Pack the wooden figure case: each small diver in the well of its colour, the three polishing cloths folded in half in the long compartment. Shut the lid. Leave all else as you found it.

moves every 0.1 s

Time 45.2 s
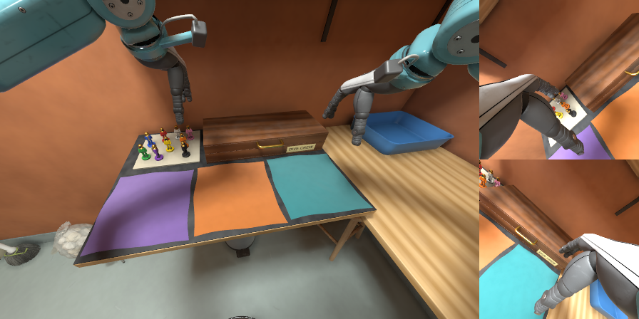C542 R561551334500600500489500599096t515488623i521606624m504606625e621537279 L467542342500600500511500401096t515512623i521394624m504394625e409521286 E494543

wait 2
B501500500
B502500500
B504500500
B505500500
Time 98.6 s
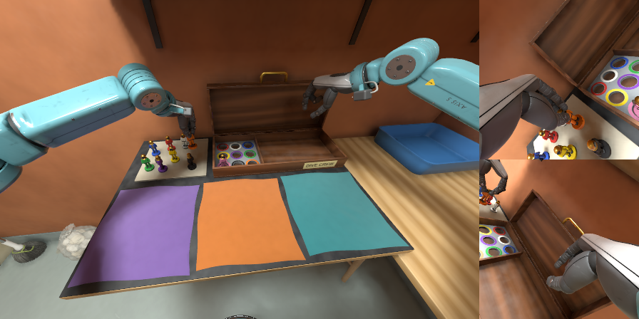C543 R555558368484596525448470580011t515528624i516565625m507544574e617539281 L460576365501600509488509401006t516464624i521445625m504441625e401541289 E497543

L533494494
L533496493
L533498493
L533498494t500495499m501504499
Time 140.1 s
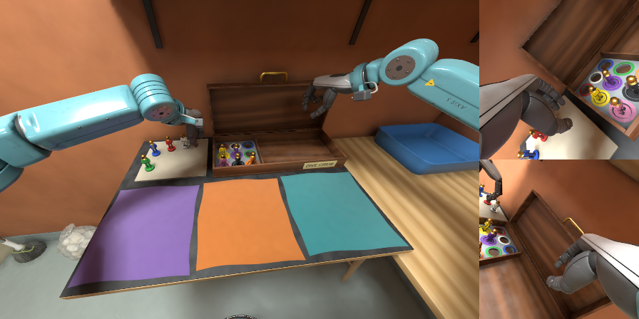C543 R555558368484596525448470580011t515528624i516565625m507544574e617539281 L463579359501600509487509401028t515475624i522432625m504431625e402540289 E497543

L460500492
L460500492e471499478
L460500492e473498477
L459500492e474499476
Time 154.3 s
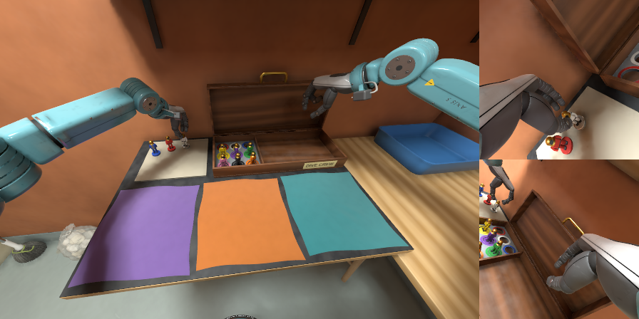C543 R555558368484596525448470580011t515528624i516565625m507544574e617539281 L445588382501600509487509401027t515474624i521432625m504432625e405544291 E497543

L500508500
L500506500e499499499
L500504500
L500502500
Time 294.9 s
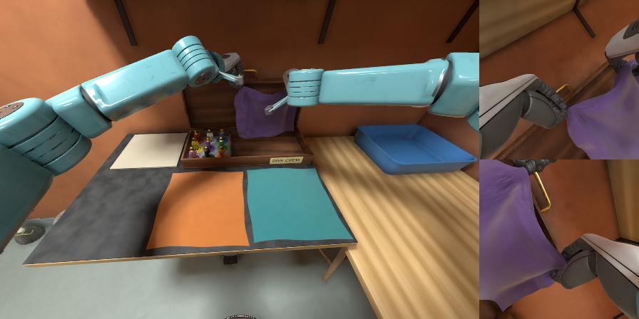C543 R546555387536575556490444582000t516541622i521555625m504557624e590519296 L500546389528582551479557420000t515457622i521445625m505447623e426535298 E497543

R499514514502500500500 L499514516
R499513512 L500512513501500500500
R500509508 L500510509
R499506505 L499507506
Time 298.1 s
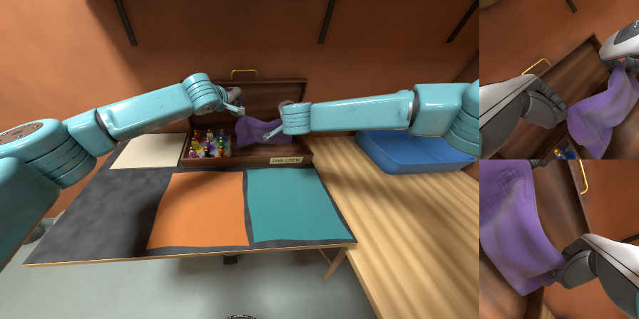C543 R546578382537581545488456589000t516541622i521555625m504557624e589526299 L500567381524589537477543412000t515457622i521445625m505447623e424543298 E497543

R500510490495500500500 L501508490496500501500
R500508491496500500500 L500508491497500501500
R501506493497501500500 L500506493497500501500
R500504495 L500504496
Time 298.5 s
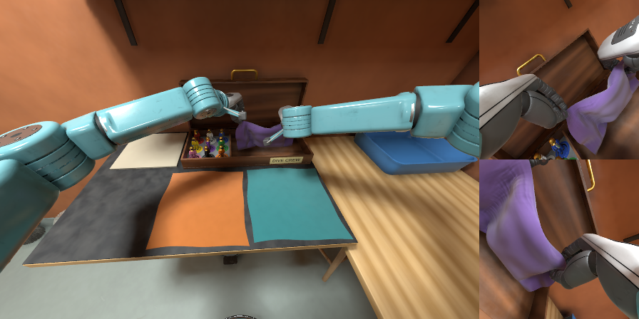C543 R546581378537584540489462592000t516541622i521555625m504557624e590526298 L501571376523592533477538410000t515457622i521445625m505447623e423544298 E497543

R500502498498500500500 L501501498
hold
R500500500
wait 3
R500501499 L500501499499500500500
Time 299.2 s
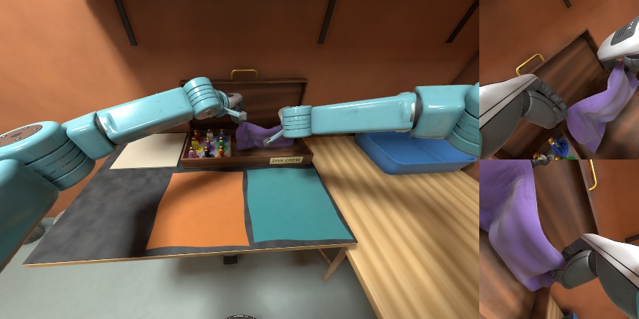C543 R546582377537584539489463592000t516541622i521555625m504557624e590526298 L501571376523592532477538410000t515457622i521445625m505447623e423544298 E497543

R500503498499500500500 L500503497
R501506495498500500500 L500506494498500501500
R501507493497499500500 L500508492497500501500
R501508492496499501500 L501510491496500501500
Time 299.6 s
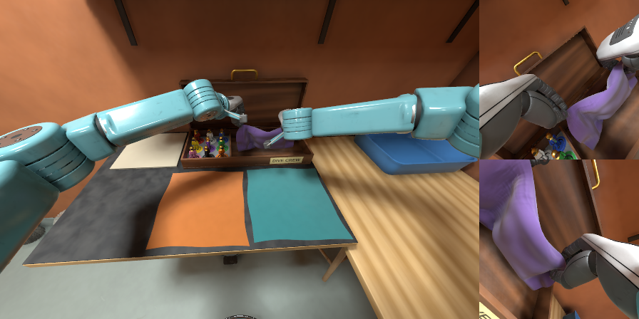C543 R546584375537585537488465593000t516541622i521555625m504557624e591527298 L501573374522593530476535409000t515457622i521445625m505447623e423545298 E497543

R501509492495500501500 L501510490495500501500
R501509492495500501500 L501511490495500501500
R502509492495500501500 L500511490496500501500
R502509492496500501500 L501511490496500501500
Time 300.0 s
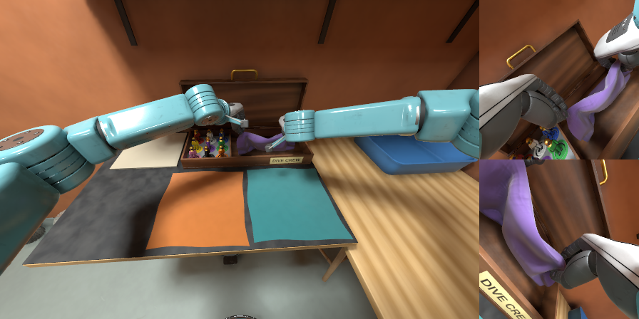C543 R547587372536588532488471595000t516541622i521555625m504557624e592527297 L501577370521595525476529407000t515457622i521445625m505447623e422546297 E497543

R501509491496500500500 L501510490495500502500e500498500
R501509492496499500500 L501509490495500502500
R501508493496499501500 L501508491496501501500
R501507494496500501500 L501507493
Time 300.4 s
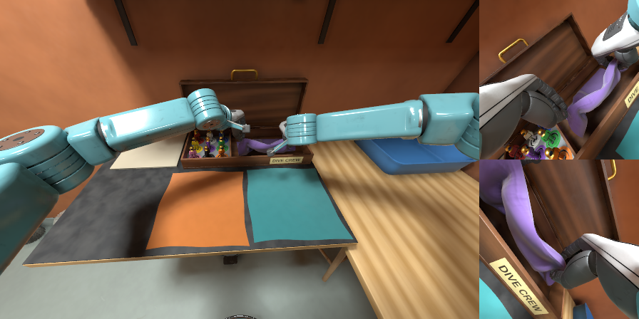C543 R547592368535590526487477596000t516541622i521555625m504557624e593528297 L502582365519597518475522406000t515457622i521445625m505447623e422546297 E497543

R500504496 L500505496498500500500
R500502498499500500500
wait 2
L500500500
hold
R500500501 L500500501
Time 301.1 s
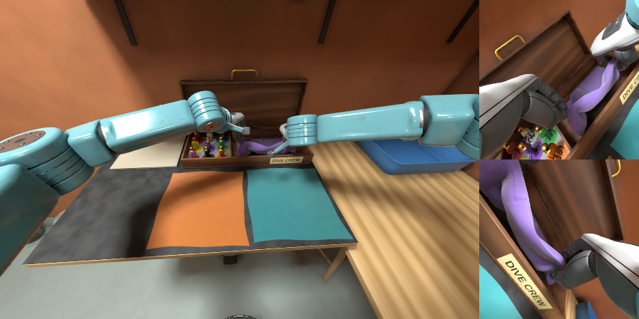C543 R547593367534591524488479597000t516541622i521555625m504557624e594528297 L502583364519597516475521405000t515457622i521445625m505447623e422546297 E497543

R500499502501500501500 L500500503501500500500
R500498505502500501500 L500500506502500500500
R500498507503499502500 L499500509503500499500
R500498509503499503500 L499499512504500499500
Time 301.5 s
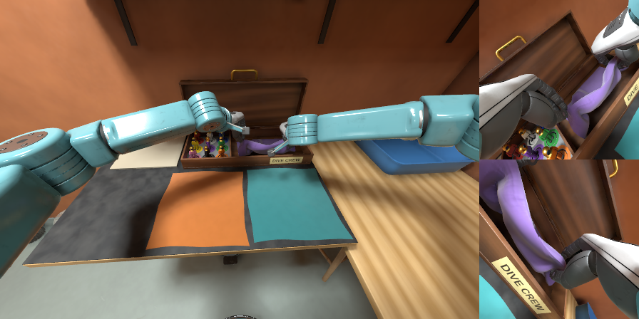C543 R547592369533591526488476596000t516541622i521555625m504557624e594529297 L501583366520596518475523406000t515457622i521445625m505447623e422547297 E497543

R501498510504499503500 L499499513504500499500
R500498511504499503500 L500500514504500499500
R500498510503499503500 L499500514504500499500
R500499511503500503500 L499501514504500499500
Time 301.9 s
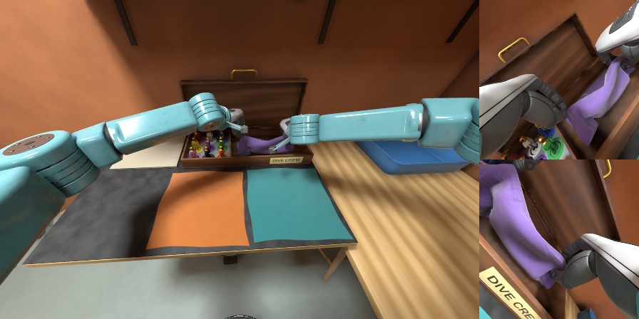C543 R547591373528591531488471595000t516541622i521555625m504557624e595530297 L501583372521595524476529407000t515457622i521445625m505447623e424548298 E497543

R500499511503500503500 L498501514504500499500
R500500511503499503500 L499502514504500500500
R500500511503499503500 L499502514503499500500
R500501510503499503500 L499504513503499500500
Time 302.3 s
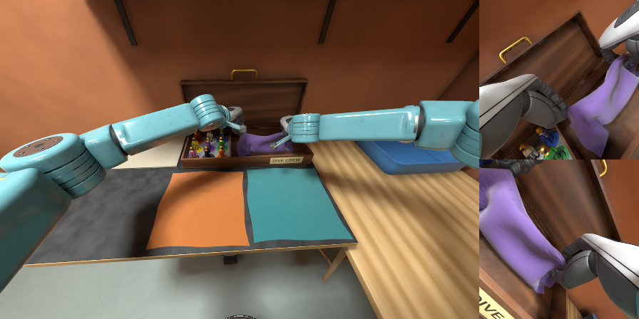C543 R547591378524590535488467594000t516541622i521555625m504557624e595532297 L501584378521593529476533409000t515457622i521445625m505447623e426550298 E497543

R499501511503499503500 L499505513503500500500e507500501
R499502511502499502500 L499507512503500501500
R500503510502499502500 L499506511
R500503508502499502500 L499507509502499501500
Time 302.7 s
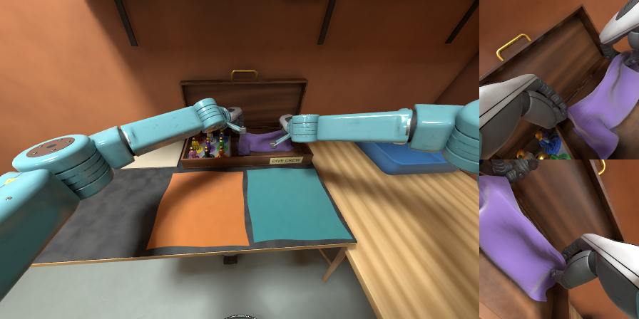C543 R547592383521590538488463592000t516541622i521555625m504557624e594534298 L500586384520593532476536410000t515457622i521445625m505447623e429550298 E497543

R500501506 L499504508
R500500503 L500502504
R500500501
hold
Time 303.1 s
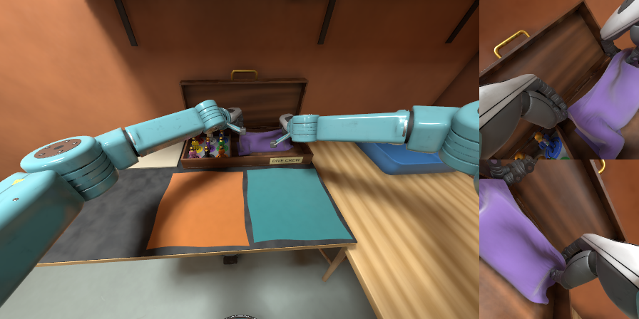C543 R547593385520590539488462592000t516541622i521555625m504557624e593535298 L500587386520592533476537410000t515457622i521445625m505447623e430551299 E497543

L500500500
hold
hold
R500501500499500501500 L500502500
R500502499 L501503500499500501500
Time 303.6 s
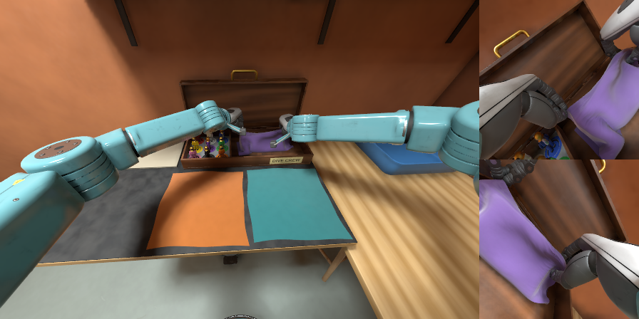C543 R547593385519590539489463592000t516541622i521555625m504557624e593535298 L500588386520592533477537410000t515457622i521445625m505447623e430551299 E497543

R501504498498499501500 L501505500
R501505497496499501500 L501506499498500502500
R501506497495499502500 L500509498497500502500
R501505497496499502500 L501509498497499502500
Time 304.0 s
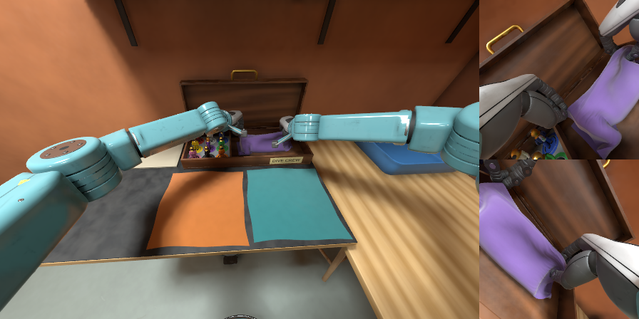C543 R547595383517592535488467594000t516541622i521555625m504557624e594535298 L500590385517594531476534409000t515457622i521445625m505447623e432552299 E497543

R501506496496499502500 L501509498497499502500
R501506496495499502500 L501509498496499503500
R501506496495499502500 L500509498496499503500
R501505496495499502500 L501508497496499502500
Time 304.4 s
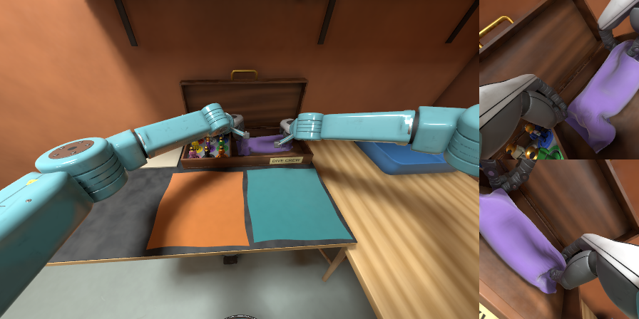C543 R547598381513595528487473596000t516541622i521555625m504557624e595535297 L500595384513596525476528407000t515457622i521445625m505447623e435552299 E497543

R502505495495500503500 L502508497496498502500
R502504495495500503500 L501508496495497503500
R501504495495499503500 L502508496495496503500
R500504495496499502500 L501507496495496503500
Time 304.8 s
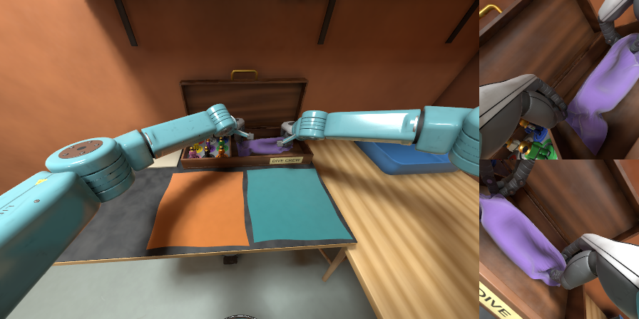C543 R547600379509597521488480597000t516541622i521555625m504557624e596535297 L501598382509598519480521404000t515457622i521445625m505447623e438552299 E497543

R501503496497500502500 L501505497496497502500
R501502497497500501500 L501503498498498501500
R500501499
hold
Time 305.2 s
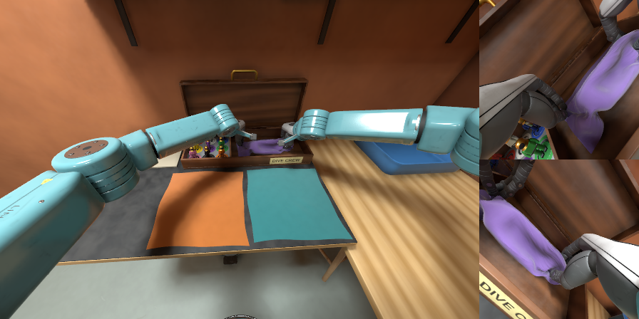C543 R548600378508598518488483598000t516541622i521555625m504557624e597534296 L501599381507598517482518403000t515457622i521445625m505447623e440552299 E497543

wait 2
R500499499 L500498500
R501498498501500499500 L500496499500501500500
R501495497502500497500 L501492498501502499500
R502494497502501496500 L502490496501503498500
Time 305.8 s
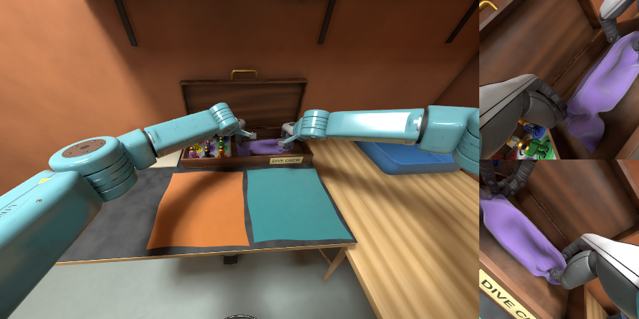C543 R548600377510598520487482597000t516541622i521555625m504557624e597534296 L501598381508598517480518404000t515457622i521445625m505447623e439552299 E497543

R502493496502501495500 L503488495501504498500
R502493495502501495500 L504488494501504499500e492493501
R502493494502501495500 L504488493501503499500e492492501
R502494493501501496500 L504489492500502498500
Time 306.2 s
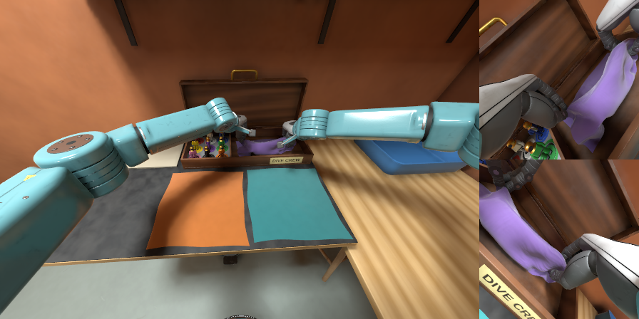C543 R549596375517596522487480597000t516541622i521555625m504557624e598532296 L503593378510598518476520405000t515457622i521445625m505447623e436549299 E497543

R502494493501501495500 L503489492500501498500
R503495493501501495500 L504490491500501498500
R503496492501501495500 L504492490
R504497492501501496500 L504492489
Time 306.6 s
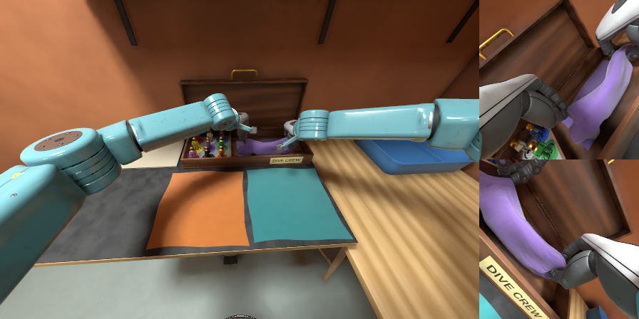C543 R550594372524594524487479597000t516541622i521555625m504557624e598530295 L505588375513597518475521406000t515457622i521445625m505447623e433548299 E497543

R504498492501501496500 L504493489500500499500
R503498492500501496500 L504493489
R503499492500501497500e500495499 L504495489499500499500
R503499493500501497500e500495499 L503495489499500499500
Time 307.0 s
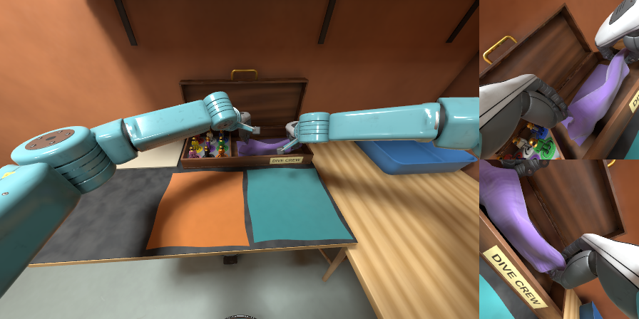C543 R552593369529593524488479597000t516541622i521555625m504557624e599529294 L506586370514597518475521405000t515457622i521445625m505447623e431547299 E497543

R502499494e500495499 L503497491
R501500496500500498500e501498499 L502498494
hold
hold
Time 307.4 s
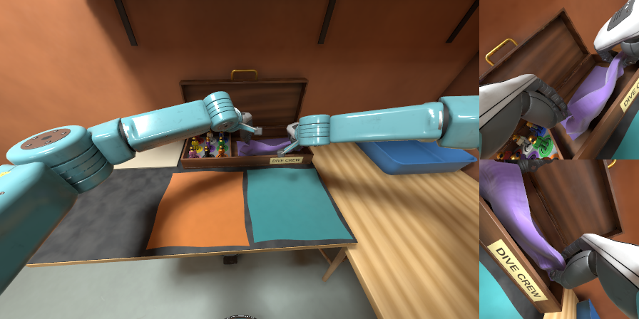C543 R553593367532592524487479597000t516541622i521555625m504557624e599528294 L507585367515597518475521405000t515457622i521445625m505447623e430546299 E497543

R500500500
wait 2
R500500500500500501500 L501503496
R501501500499500502500 L501506491
R501501500499499503500 L500508489
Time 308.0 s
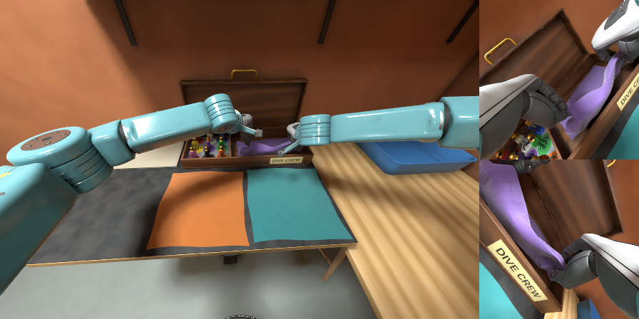C543 R553593367530592524488479597000t516541622i521555625m504557624e599528294 L507586366515597517475521405000t515457622i521445625m505447623e429547299 E497543

R501501500 L500507491
R501501501501500502500 L500504497501500500500
R500501503502500502500 L500502503502500500500
R500500505503500502500 L500501509503500500500
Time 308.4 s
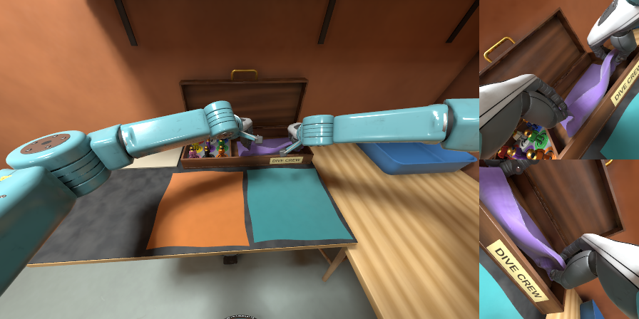C543 R553594367528593524488478597000t516541622i521555625m504557624e601529293 L507588364515597519475522406000t515457622i521445625m505447623e428549299 E497543

R500500507503499502500 L500501513504500500500
R501501508504499502500 L499501516505500500500
R501501509504499503500 L499502516505500500500
R500501510504499504500 L500503516505500500500e506500501
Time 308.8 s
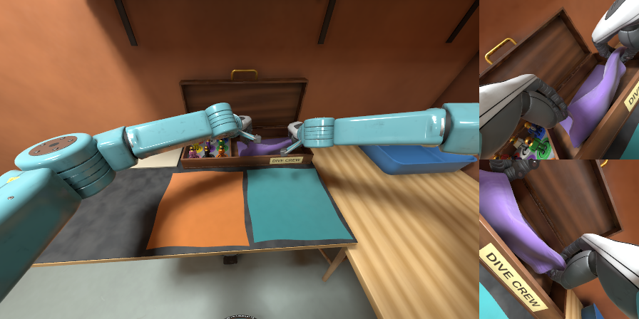C543 R553594371524592530487473595000t516541622i521555625m504557624e601530293 L507588370515596525475528407000t515457622i521445625m505447623e430550299 E497543

R501501511503499504500 L500504516
R501502512502499505500 L499505517502499501500
R501504512501499505500 L499508516
R501506512500498505500 L500510514501499501500
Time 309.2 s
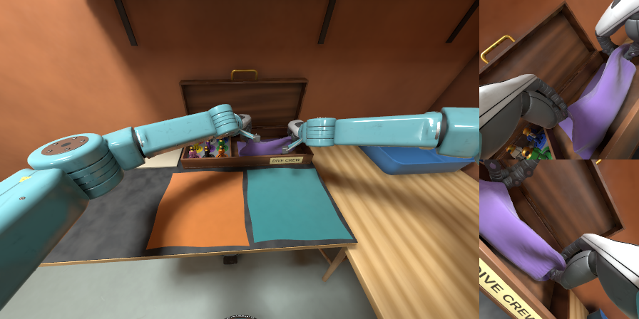C543 R553595376517593533488469594000t516541622i521555625m504557624e602533293 L507591377514595528476531408000t515457622i521445625m505447623e434550299 E497543

R500507511500498505500 L500511513
R500508509499498506500 L500512512501500502500
R501509506499498505500 L500514511500499503500
R501507504498499504500 L501513508499497503500
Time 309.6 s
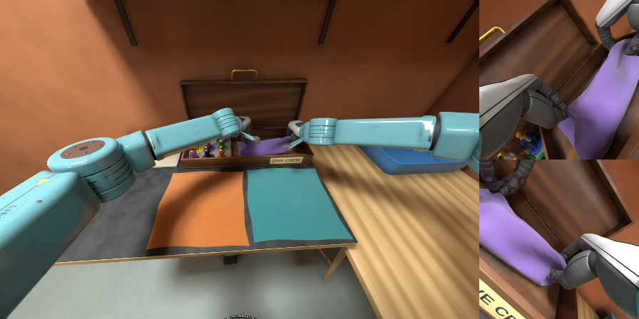C543 R553598380509594532488469594000t516541622i521555625m504557624e602535293 L507596382511595529476530408000t515457622i521445625m505447623e439552299 E497543

R501506503497499504500 L501511505498496502500
R500504502496499504500 L500508504497496502500
R500504501495499503500 L500506503496495502500
R500503501495499502500 L500504501496495502500
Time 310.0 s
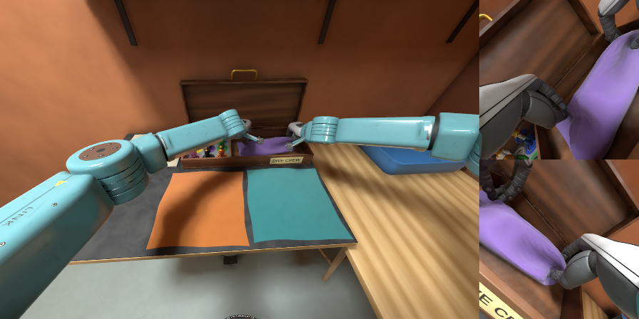C543 R553600380504596527488474596000t516541622i521555625m504557624e601536294 L507600384507597525481526405000t515457622i521445625m505447623e446553299 E497543

R500502501495499501500 L500503501496496502500
L500503501497497501500
R500501501498500501500 L500502500498498501500
hold
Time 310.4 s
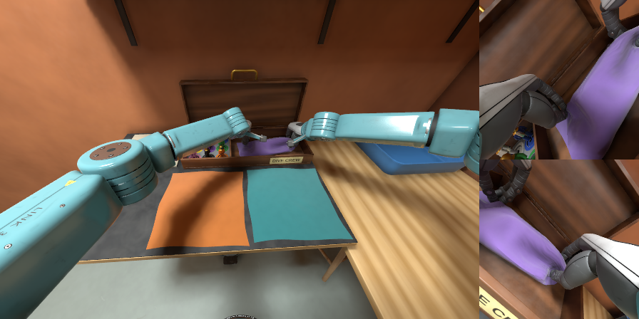C543 R553601381502598522488478597000t516541622i521555625m504557624e600535294 L507601384504598521485521403000t515457622i521445625m505447623e450553298 E497543

hold
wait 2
R500499501 L500499501
Rt500504498i499496498m500501500 L500498501t501497499i499504499m500497501
R500499501t499493501i500506500m500508501 Lt500508501i500495500m500490501
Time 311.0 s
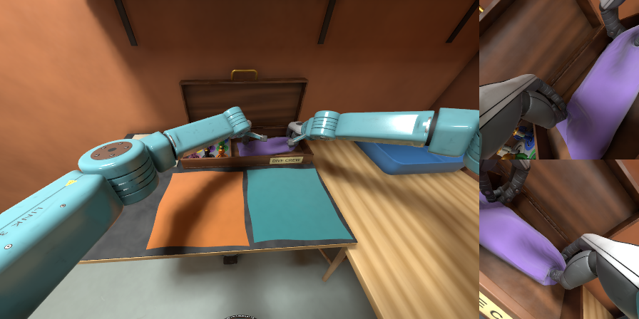C543 R553601381502598522488479597000t516541622i521555625m504557624e600535294 L507600384503598521485521403000t515457622i521445625m505447623e450552298 E497543

Rt499483502i500515501m500514502 Lt500517502i500488501m500485502
Rt499480502i500517501m500514501 Lt500518502i500486501m500486501
R500499500 L500499500
R500496501499499500500t500493501i500505500 L500497499499499500500
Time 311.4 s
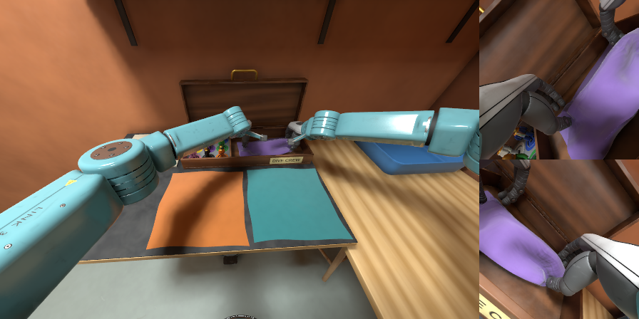C543 R553601381502598522488479597033t515523624i521571625m504571625e600535294 L507600384503598521485521403027t515474624i521432626m504431625e450552298 E497543

R500493501498499500500 L499493499498499500500
R501487502497498500500 L499487499497499500500
R502483503495498501500 L498482499496499501500
R502479504494498501500 L498480499495499501500
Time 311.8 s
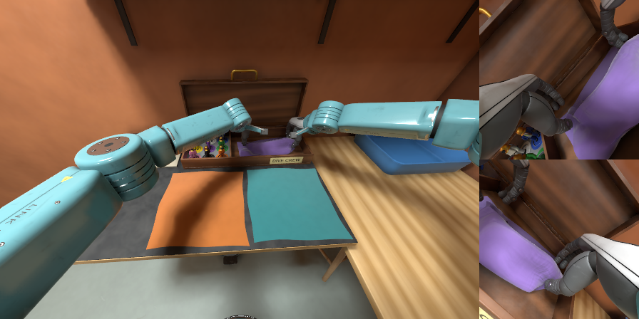C543 R553596382501599517485483597036t515521625i521572625m504572625e600531294 L506595384502599517486517402031t515476624i521430626m504430625e451549299 E497543

R501478504494497501500 L498479499495499501500
R501478504495497501500 L498479498495499501500
R501481503495497501500 L498480498495499500500
R501485502496498501500 L498485499496499500500
